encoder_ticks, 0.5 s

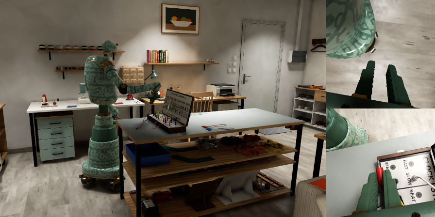R joints 29 47 -6 75 133 -137 135, 424 -408 976, -9 57 -82, 99 14 -1, 10. L joints -13 10 -16 59 27 -60 27, 106 259 554, -19 0 -98, -1 100 0, 20. Torso joints 419. Base. Camera -126 -2722 1404, 27 94 -20, 96 -27 1
2374,2585,1978,2896,3562,488,3585,10,1902,2167,1868,2721,2355,1364,2351,20,419,0,0,2048

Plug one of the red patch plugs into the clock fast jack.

2442,2554,1832,3030,3340,461,3460,0,1900,2167,1869,2727,2355,1361,2353,20,418,0,0,2048
